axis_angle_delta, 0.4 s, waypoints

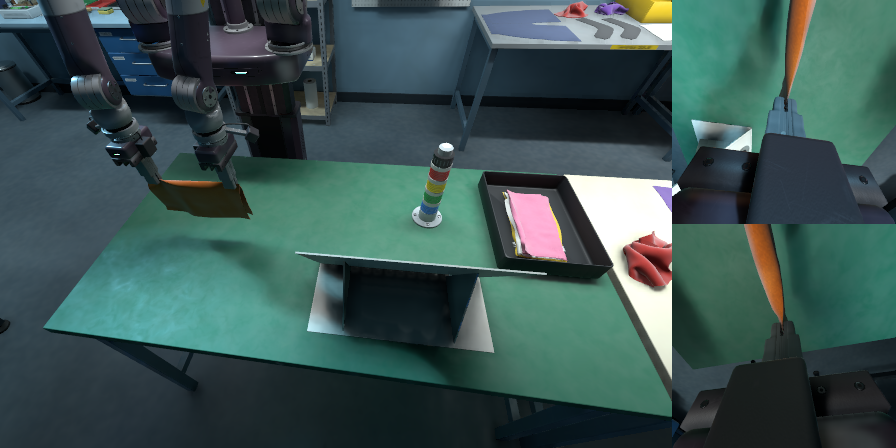R 425 -104 1015, 0 0 -100, 100 -1 0, 2. L 420 101 1014, 1 0 -100, -100 1 -1, 2. Base. Camera 935 464 1503, -64 -13 -76, -15 99 -4

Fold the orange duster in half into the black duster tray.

right position: 0.0 -0.1 0.0; rotation: 0.50 0.76 -0.41 0.1; gripper: 0.1
left position: 0.0 -0.1 0.0; gripper: 0.1
base: 0.1 0.2 0.1
